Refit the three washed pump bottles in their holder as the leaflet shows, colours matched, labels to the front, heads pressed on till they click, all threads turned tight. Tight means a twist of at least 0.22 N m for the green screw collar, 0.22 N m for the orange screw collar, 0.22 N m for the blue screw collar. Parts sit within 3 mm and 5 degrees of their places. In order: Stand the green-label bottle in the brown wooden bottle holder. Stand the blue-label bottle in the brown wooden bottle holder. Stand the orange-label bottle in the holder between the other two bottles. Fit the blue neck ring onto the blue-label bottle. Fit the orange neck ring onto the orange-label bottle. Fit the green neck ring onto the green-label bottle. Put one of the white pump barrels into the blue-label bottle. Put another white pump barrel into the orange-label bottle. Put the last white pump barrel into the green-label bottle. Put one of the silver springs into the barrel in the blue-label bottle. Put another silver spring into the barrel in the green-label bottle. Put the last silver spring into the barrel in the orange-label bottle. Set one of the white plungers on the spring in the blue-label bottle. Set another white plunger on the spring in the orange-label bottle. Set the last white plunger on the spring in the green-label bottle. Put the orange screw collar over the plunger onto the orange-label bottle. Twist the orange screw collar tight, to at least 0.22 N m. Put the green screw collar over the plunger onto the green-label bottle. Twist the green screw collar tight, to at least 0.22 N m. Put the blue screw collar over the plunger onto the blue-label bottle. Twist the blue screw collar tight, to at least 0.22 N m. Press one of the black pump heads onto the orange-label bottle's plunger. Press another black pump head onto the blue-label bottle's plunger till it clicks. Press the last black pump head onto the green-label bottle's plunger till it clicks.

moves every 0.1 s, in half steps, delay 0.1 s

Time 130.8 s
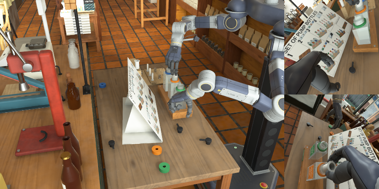C531 R544667581498600501468500405019t515529624i524564625m505564626r490543556l478541551e576629678 L542680502500600501578500438058t515489624i524417626m507417626r490460566l479461560e632652467

R502510501
R502508501
R502508501
R502506501
hold
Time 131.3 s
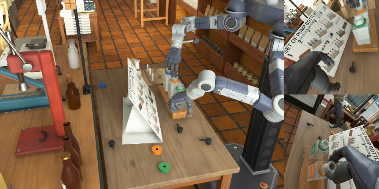C531 R544670581499600501468500405019t515529624i524564625m505564626r490543556l478541551e576630678 L542680502500600501578500438058t515489624i524417626m507417626r490460566l479461560e632653467

R502500501
hold
hold
R502502501t500505499i500498500m500498499
R502506501t500501500i500499500m500499500
R504508501t500499500i500501500m500502500
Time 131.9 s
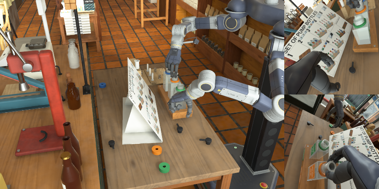C531 R543671581498600500468500405020t515529624i524564625m505564625r490543556l478541551e576631678 L542680502500600501578500438058t515489624i524417626m507417626r490460566l479461560e632653467

R504510501501500498500t500498500i500503500m500504501
R502508501t500497500i500505500m500505501
R501502503t500493500i500509500m500511502r500499502l500499501
R501478504501502498500t500487500i500512500m501519502r500497503l500498505
R497458509500504500500t500490499i500509500m501520501r500498506
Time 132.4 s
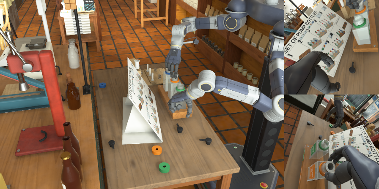C531 R543671581499600500468500405033t515522625i524571625m505569625r490542557l478541551e577631678 L542680502500600501578500438058t515489624i524417626m507417626r490460566l479461560e632653467

R483460524500506500500t500495500m501508500r500499504e501474509
R466476541500508500500m500499500l501500502
R448490562500512500500m500496500r500500502l501500502
R434498576500514500500m500497500
R422500587500514500500r500500502l500500502e522502521
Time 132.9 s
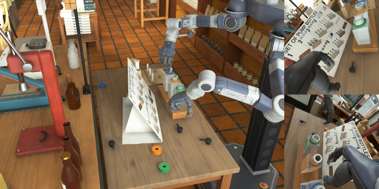C531 R534664592499600500460500408049t515515625i524578625m506580626r490540562l479539557e579628682 L542680502500600501578500438058t515489624i524417626m507417626r490460566l479461560e632653467

R418500592500514500500r500500502l500500502e514496514
R417498594500514500500r500500502e508500507
R418500592500516500500r500500502e503498503
R418500592500516500500e493496495
R420498592500514500500e488492491
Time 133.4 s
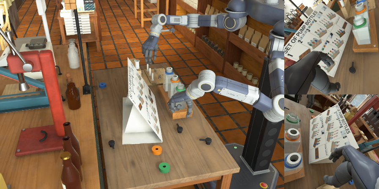C531 R510664617500600500448500415049t515515625i524578625m506579626r490540565l478539559e583628686 L542680502500600501578500438058t515489624i524417626m507417626r490460566l479461560e632652467

R425500584502514501500
R433498574502514501500
R449498558500510500500
R467498539499506502500
R484500520501504503500
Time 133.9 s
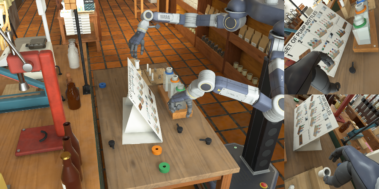C531 R493664636501600499439500421049t515515625i524578625m506579626r490540566l479539559e579626682 L541680503500600501578500438058t515489624i524417626m507417626r490460566l479461560e632653467

hold
R502498501
hold
R502500501
R502516501
R502532501
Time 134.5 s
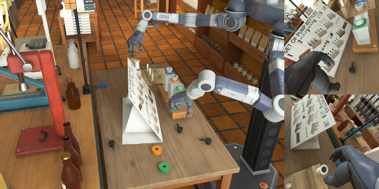C531 R491664639500600500438500422049t515515625i524578625m506579626r490540566l479539559e578626682 L542680503500600501578500438058t515489624i524417626m507417626r490460566l479461560e632653467

R503542499e498516495
R503542499e501514496
R504536501
R504528501
R503516499
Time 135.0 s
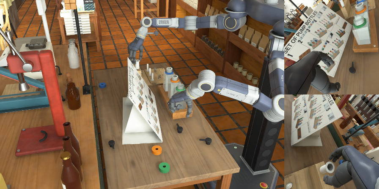C531 R491675639500600500438500422049t515515625i524578625m506579626r490540566l479539559e579630681 L542680503500600501578500438058t515489624i524417626m507417626r490460566l479461560e632652467

R503504499
hold
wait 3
R503496499
hold
hold
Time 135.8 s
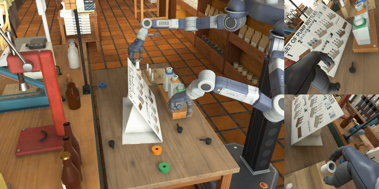C531 R491677639500600500437500422049t515515625i524578625m506579626r490540566l479539559e579632681 L542680503500600501578500438058t515489624i524417626m507417626r490460566l479461560e632652467

hold
Rt500508500i500491500m500491500
Rt500512500i500488500m500488500
Rt500512500i500488500m500487500
Rt500502499i500498499m500498499
Rt500506498i499496499m500496498r500500499l500500499
Rt500500499i500499500m500499500r500500501l500500501
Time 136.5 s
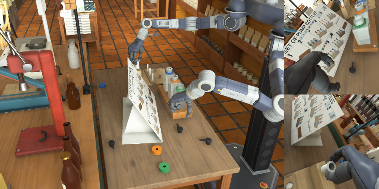C531 R491677639500600500437500422025t515526625i524566625m506566625r490540566l479539559e579632681 L542680503500600501578500438058t515489624i524417626m507417626r490460566l479461560e632652467

Rt500505500i500497500m500496500r499500500l501500500
Rt501508499i500496499m500495499r500500498l501500498
Rt501511498i499495499m500495498r500500497
Rr500500497l501500497
Ri499495499m500494498r500500497l501500497
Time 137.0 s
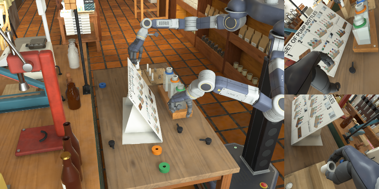C531 R491677639500600500437500422021t515529624i524565625m506565625r490540564l479539557e579632681 L542680503500600501578500438058t515489624i524417626m507417626r490460566l479461560e632652467

Rr500500497
R504486499r500500497l500500498
R504462499t500510497r500500497l500500498
R502432501
R502408501r500501498l500501498e487448502
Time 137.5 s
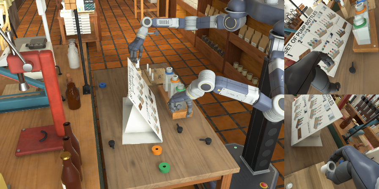C531 R491675639500600500438500422020t515529624i524564625m507564625r490540560l479539554e579630681 L541680503500600501578500438058t515489624i524417626m507417626r490460566l479461560e632652467

R503390499e484436498
R503378499e482434491
R506380494501498498500r499501499l500501499e483434488
R515390482501496498500e485440484
R528410463500494500500e495454492
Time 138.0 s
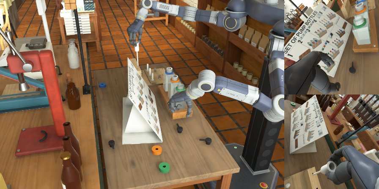C531 R491644638500600500438500422020t515529624i524564625m507565625r490541557l479541552e576614681 L542680503500600501578500438058t515489624i524417626m507417626r490460566l479461560e632652467

R542438443500494500500t501509498r500501499l500501499
R555464424500494500500
R567488409500494500500e503498503
R572500401500496500500e505496504
R575504397498496499500e497500497
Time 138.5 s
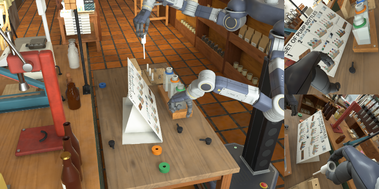C531 R503629621500600500442500418020t515529624i524564625m507564625r490542556l478542551e577607681 L542680502500600501578500438058t515489624i524417626m507417626r490460566l479461560e632652467

R576504396498494499500e490494488
R574504395500494500500
R573504397500494500500
R575504397498494499500e474486465
R575504397498494499500e473478458
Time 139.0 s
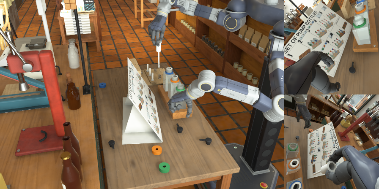C531 R523630592500600501447500415020t515529624i524564625m507564625r490542556l478542551e574605677 L542680502500600501578500438058t515489624i524417626m507417626r490460566l479461560e632653467

R575502399500494500500e468474446
R571504402500496500500e468478442
R564504410498496499500e470482440
R554502426498496499500e477484447
R543500445e483486453
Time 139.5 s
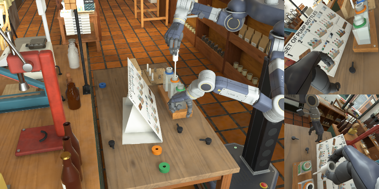C531 R543632564500600500451500413020t515529624i524564625m507564625r490542556l478542551e566598663 L542680502500600501578500438058t515489624i524417626m507417626r490460566l479461560e632652467

R527500467500498500500e489492471
R510500489
hold
hold
hold
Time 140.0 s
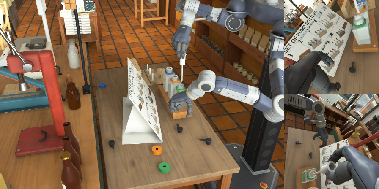C531 R549632556500600501452501412020t515529624i524564625m507564625r490542556l478542551e563595656 L542680502500600501578500438058t515489624i524417626m507417626r490460566l479461560e632652467

hold
hold
R501500503
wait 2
Rm499493497r500501500
R503500503497500501500
R505504504494500504500
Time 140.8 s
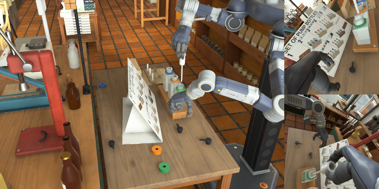C531 R548632556500600500452500412020t515529624i524564625m506564625r490542556l478542551e563596656 L542680502500600501578500438058t515489624i524417626m507417626r490460566l479461560e632652467

R504512506494500506500t500506499i500498500m500495499
R504532506496500505500
R505552504497500503500
R503566503m500495498l500500501e498532510
R501574503e498532506
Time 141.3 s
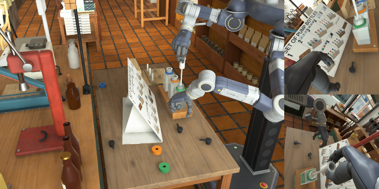C531 R549639557496600496452495412021t515529624i524564626m506564625r490543556l478542551e564601660 L542680502500600501578500438058t515489624i524417626m507417626r490460566l479461560e632652467

R502572501e497536503
R502564501e497532501
R504550501
R503536503
R501518503
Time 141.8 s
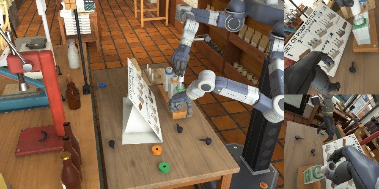C531 R549658557496600496452495412021t515528624i524564626m506564625r490543556l478542551e563609661 L542680502500600501578500438058t515489624i524417626m507417626r490460566l479461560e632653467

hold
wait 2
R502500501
hold
R502502501498500499500
R502504501
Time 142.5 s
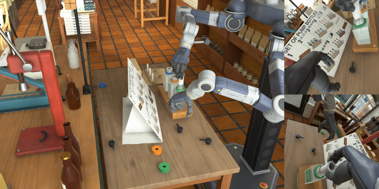C531 R549661557496600496452494412021t515528624i524564626m506564625r490543556l478542551e563611661 L542680502500600501578500438058t515489624i524417626m507417626r490460566l479461560e632653467

R502506501
R502508501
R502510501
R503510503
R503508503
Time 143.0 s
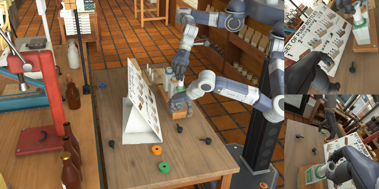C531 R549663556497600495452494412021t515528624i524564626m506564625r490543556l478542551e563612661 L542680502500600501578500438058t515489624i524417626m507417626r490460566l479461560e632653467

R502508501
R502510501
R502510501
R501510503
R501510503
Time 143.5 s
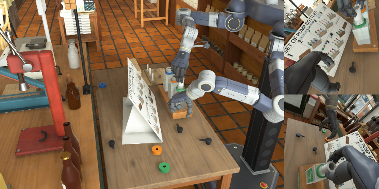C531 R549666557497600495452494412021t515528624i524564626m506564625r490543556l478542551e563614661 L542680502500600501578500438058t515489624i524417626m507417626r490460566l479461560e632653467

R502510501
R504508501
R504510501
R501510503
R501510503
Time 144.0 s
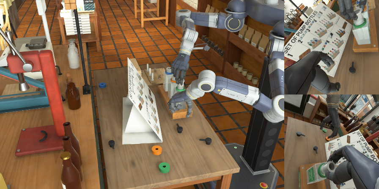C531 R549669557497600495452494412021t515528624i524564626m506564625r490543556l478542551e563616661 L542680502500600501578500438058t515489624i524417626m507417626r490460566l479461560e632653467

R502508501
R502506501e499494497
Re499492497
hold
hold
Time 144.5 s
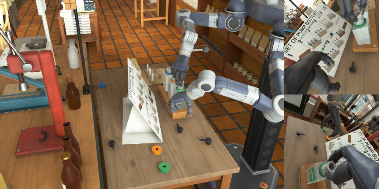C531 R549671557497600495452494412021t515528624i524564626m506564625r490543556l478542551e563616661 L542680502500600501578500438058t515489624i524417626m507417626r490460566l479461560e632653467

hold
R502502501t500503500i500499500m500498499
R502506501t501500500i500499500m500499500
R503508503t500499500i500502500m500501500
R503508503t500498500i500503500m500503501
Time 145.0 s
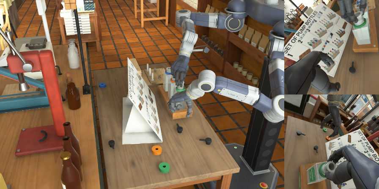C531 R549671556496600495452494412022t516527624i524564626m506564625r490543556l478542551e563617661 L542680502500600501578500438058t515489624i524417626m507417626r490460566l479461560e632653467

Rt500497500i500505500m500505501
R501500503t500492500i500509500m500510501r500499502l500500501
R501476503503502499500t500487500i500510500m500516501r500498504l501497503
R501448504t500492500m500516501r500499503l500498503
R500430517501504498500t500497500m500506500r500499506l501498505
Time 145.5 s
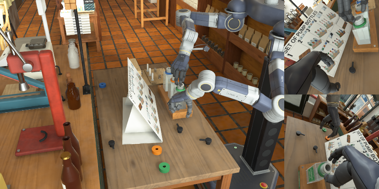C531 R548668557496600496451495413044t515517625i524575626m506577626r490541559l478540553e563616661 L541680502500600501578500438058t515489624i524417626m507417626r490460566l479461560e632653467

R495428537501506498500m500499500l501499504e515460529
R490448562500508500500m500496500r500499505l501499504e529470551
R485474584500508500500r500500502e541492568
R478500603501508498500r500500502e556512582
R475518616501508498500e571522587
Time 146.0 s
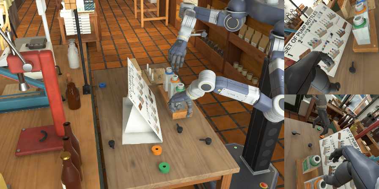C531 R545655572497600496446495416046t515516624i524577626m506577626r490540565l479539559e569608672 L542680502500600501578500438058t515489624i524417626m507417626r490460566l479461560e632652467

R476526621501506498500l500500501e578530583
R476524621503506499500e581530572
R476524621503508499500e581530559
R476526619503508499500e583532553
R476524619502508501500e576526538
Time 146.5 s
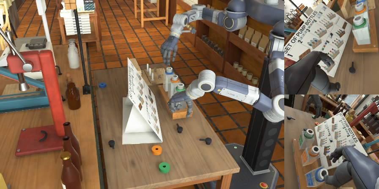C531 R539661602498600497441496420046t515516624i524577626m506577626r490540566l478539560e592616694 L542680503500600501578500438058t515489624i524417626m507417626r490460566l479461560e632653467

R476524619503508499500e570530530
R476524621503506499500e559528519
R474526620503506499500e550526514
R474526618502508501500e542522509
R476524619502508501500e532518505
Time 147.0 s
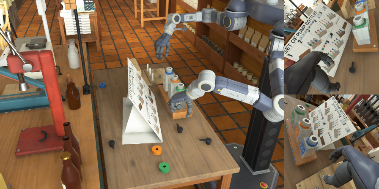C531 R531669639499600498434498425046t515516624i524577626m506577626r490540566l478539560e611624702 L542680503500600501578500438058t515489624i524417626m507417626r490460566l479461560e632653467

R476524619503508499500e521518501
R477528617503508499500e511514500
R478542607501508498500e503518497
R481558595502508501500e496530492
R486574569502508501500e493536489
